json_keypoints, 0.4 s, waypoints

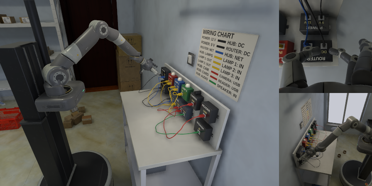R 736 487 195, 76 17 -63, -17 98 6, 22, tips 0 -26 158, 30 109 169, 0 20 160, -30 107 170. Camera 507 -860 671, 4 89 -45, 100 -4 -1
{"arm": {"points": [644.5, 466.7, 270.0, 739.2, 466.1, 193.4, 731.9, 507.9, 195.7], "thumb": [0.0, -25.6, 157.9], "index": [30.3, 108.8, 168.7], "middle": [0.0, 20.2, 160.3], "ring": [-30.3, 107.4, 170.2]}}

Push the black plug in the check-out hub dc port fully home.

{"arm": {"points": [647.1, 460.8, 308.8, 724.5, 461.1, 214.6, 715.8, 502.6, 217.1], "thumb": [0.0, -24.0, 157.6], "index": [30.3, 123.8, 157.6], "middle": [0.0, 22.1, 160.3], "ring": [-30.3, 124.3, 157.2]}}
